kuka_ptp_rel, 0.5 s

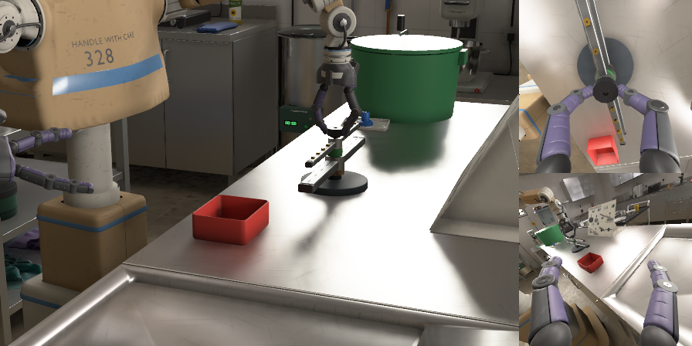R joints -5 69 25 70 -81 54 128, 372 -463 223, 56 82 -14, 75 -57 -34, 126, tips 0 -74 146, 0 74 147. L joints 110 18 -121 68 -73 26 -45, 487 253 132, 0 0 -100, 100 -7 0, 30, tips 0 23 145, 0 -23 146. Torso joints 577. Base. Camera 1250 -1435 585, -47 83 -29, 87 49 0

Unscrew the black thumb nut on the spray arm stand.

R: PTP_REL {A1 -0.10, A2 0.00, A3 -0.04, A4 -0.06, A5 0.02, A6 0.09, A7 -0.15}
L: PTP_REL {A1 -0.52, A2 0.27, A3 1.51, A4 -0.23, A5 -1.25, A6 -0.94, A7 57.19}
L: GRIP(15.1)
